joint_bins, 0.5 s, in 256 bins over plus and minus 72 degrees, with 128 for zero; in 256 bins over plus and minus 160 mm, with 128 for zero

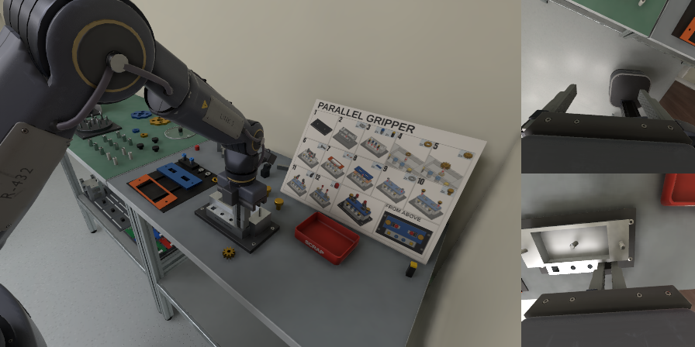R joints 9 39 -9 84 -17 54 10, 519 -346 54, -1 0 -100, -28 -96 0, 11. L joints -1 12 -3 94 -20 74 3, 434 297 230, 0 0 -100, 0 -100 0, 110. Torso joints 527. Base. Camera 93 -574 494, 78 33 -53, 41 -91 4

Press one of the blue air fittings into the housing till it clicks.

127 127 128 128 128 129 128 60 128 128 128 128 128 128 128 255 128 128 128 128
